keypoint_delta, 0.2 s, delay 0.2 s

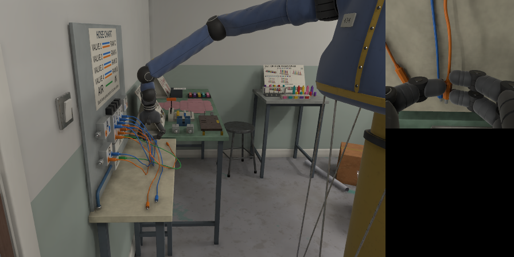R -217 570 1506, 1 98 17, -100 1 2, 4, tips 0 -17 159, 15 8 160, -15 10 161. Base. Camera 606, 0 32 95, 100 -1 0

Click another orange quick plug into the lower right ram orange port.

R500486495489500503498500497t500509495i500492496m500491495 B500500500
